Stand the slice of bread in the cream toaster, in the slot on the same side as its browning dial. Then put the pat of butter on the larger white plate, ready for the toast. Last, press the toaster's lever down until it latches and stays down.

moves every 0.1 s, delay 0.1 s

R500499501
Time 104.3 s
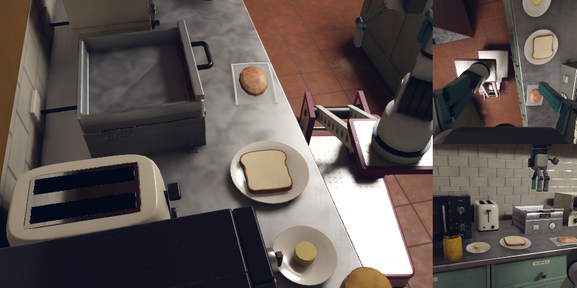C549 R589631428501600501400501500120e649602484

R497501500
R494504499500500500488
R487509498
R480514496500499499481
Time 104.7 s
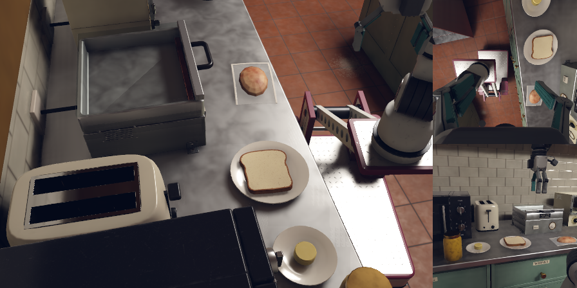C549 R587634427501600501400501500108e648601482

R473520494500498499500
R468525493500498499478
R464528492
R461531491500498500478
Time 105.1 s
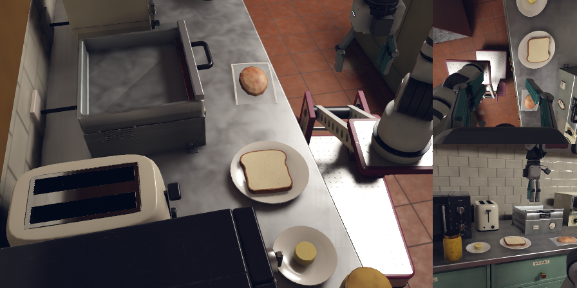C549 R573645424503600501400503498075e642599473

R461531491499498500500
R460532491499498499478
R459531491500498499500
R459531491500498500479
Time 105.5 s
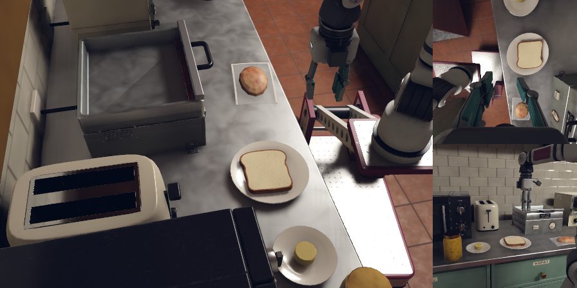C549 R555659420505600501400505494042e632599457

R460532491500498500500
R460531492499498500479
R461531492499498500500
R462532492500498500485
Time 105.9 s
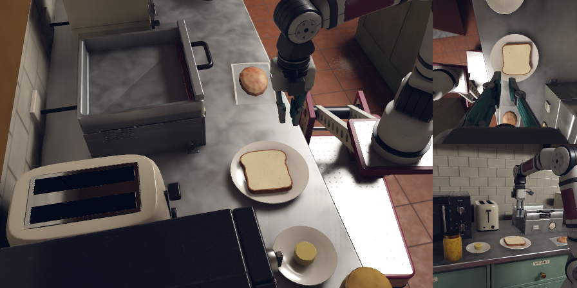C549 R538673417506600501401506491009e618603440

R464535491
R468537492499499500500
R472538494499498500500
R476539495e473519480
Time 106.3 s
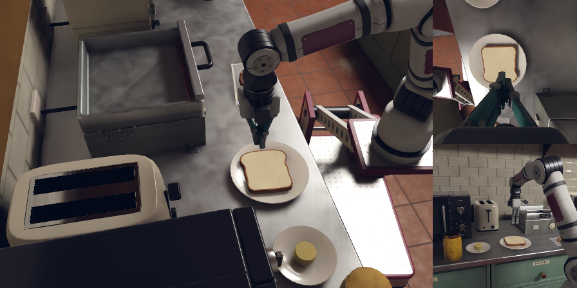C549 R525688414507600501401507489000e607609431

R481537495499499500500
R487531496
R491523498
R495515499500500500500
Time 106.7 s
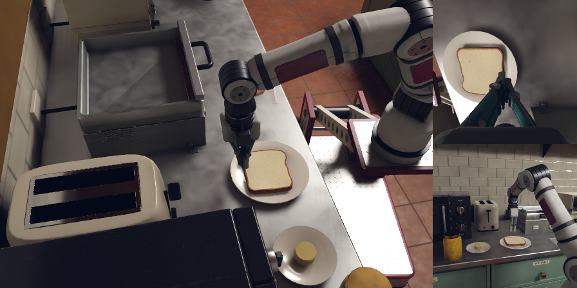C549 R517704412508600501401508488000e595618423

R498508500
hold
hold
hold
hold
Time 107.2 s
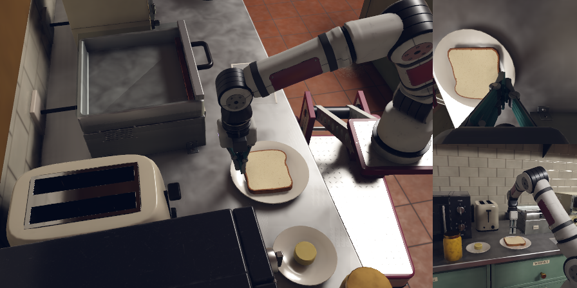C549 R516707411508600501401508487000e594619423

hold
R501497501
R501496501
hold
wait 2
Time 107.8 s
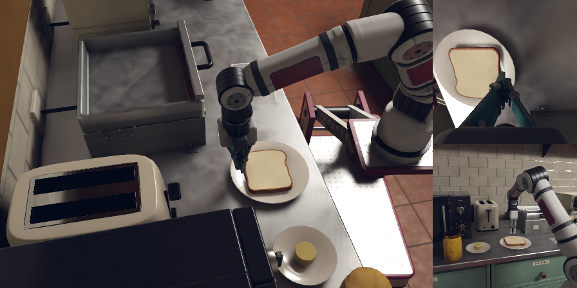C549 R516706411508600501401508487000e594619423

R500504500
R499509499500499499500
R499511499
R498510500500500499500
R499505500
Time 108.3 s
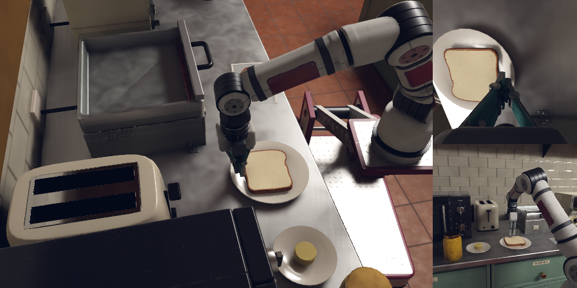C549 R515711411509600501401509487000e591621421

hold
hold
R501499500
R501500501
R501501501
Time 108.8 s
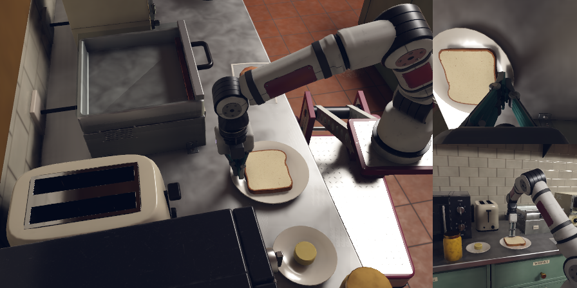C549 R515712411510600501401510487000e591621421

R501501501
hold
R501500500
R501501500
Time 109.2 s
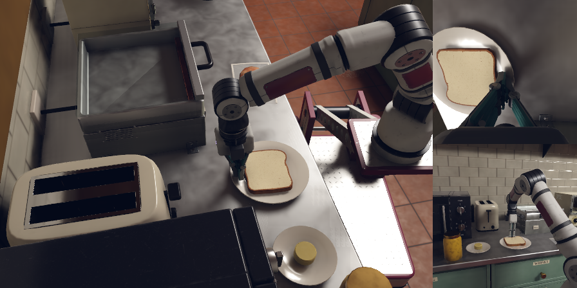C549 R515713411510600501401510487000e591622421

R501501501
R501500501
R501498501
hold
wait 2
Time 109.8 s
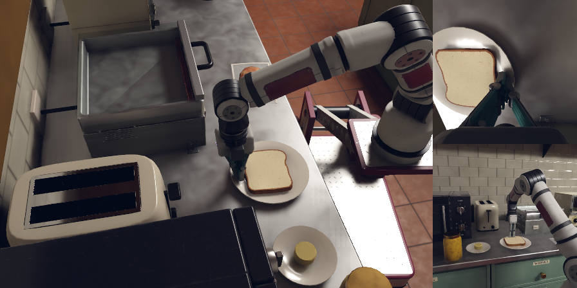C549 R515713411510600501401510487000e591622421

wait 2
R504498501500500504513
R508498502499500508523
R510499502498500509500
R508500502499500508519
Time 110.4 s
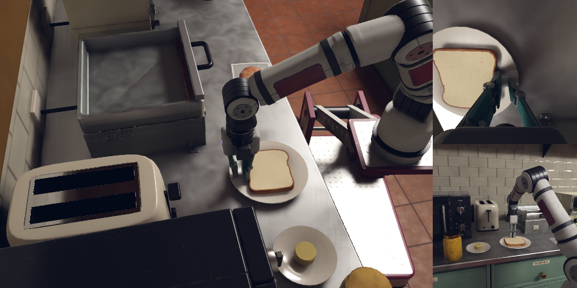C549 R517713411500600500401500487022e597617423

R507500502500500506500
R506500502500500504500
hold
hold
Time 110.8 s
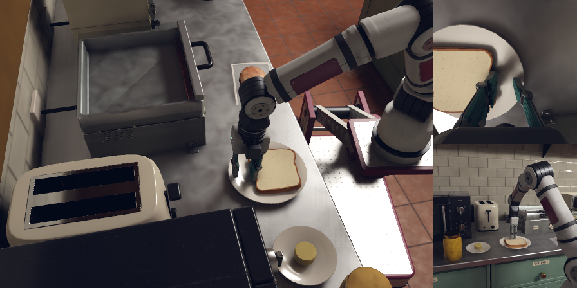C549 R520714411494600499401494487032e601614424

hold
R503499501500500500509
R505499501500500500521
R507499501500500499500
R507500501500500499518
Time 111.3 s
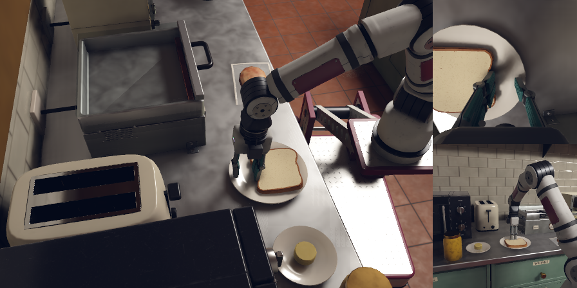C549 R521714411494600500401494487048e602614424

R508501502500500499500
R508501502500500499515
R508501502500500498500
R507501501500500499511
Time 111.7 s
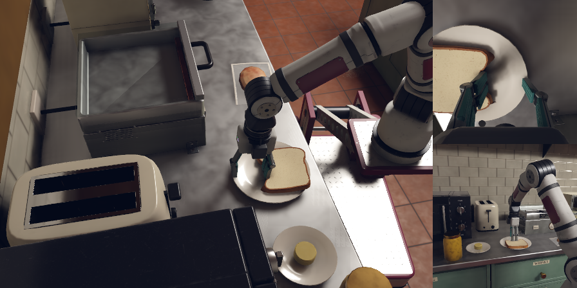C549 R524714412495600500401495487078e604613425

R506501501
R506501501500500499500
hold
hold
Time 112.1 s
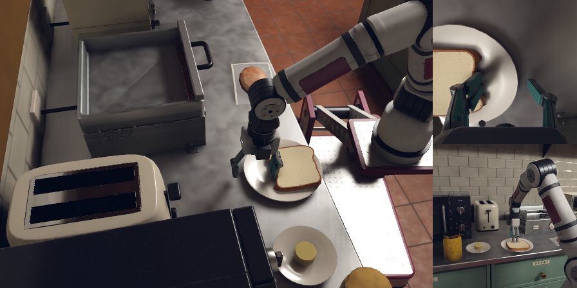C549 R526715412496600500401496487087e604612426

R501498501
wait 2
R499498500
R498496500500500500487
R498491500
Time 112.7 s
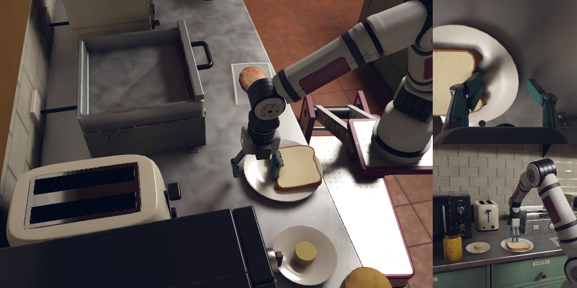C549 R526715412497600500401497487087e604612425

R499486501500500499468
R503481501
R505478502500500499476
R505481502500500498500
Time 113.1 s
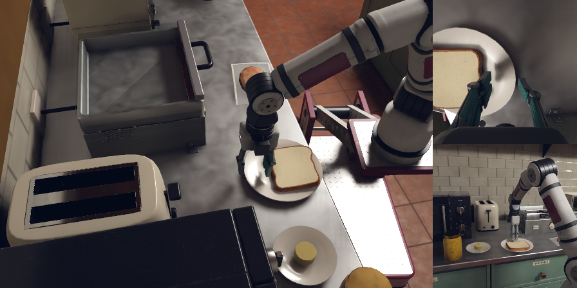C549 R526709412498600500401498487048e606611428

R503487501
R502492501
hold
hold
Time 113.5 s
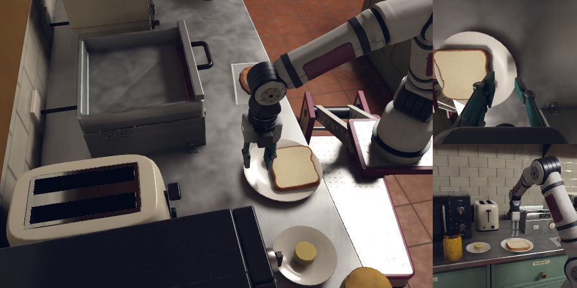C549 R527704412500600500401500487039e607610429

hold
hold
R500498500500512500473
R500498500500525500500
R501499501500535499500
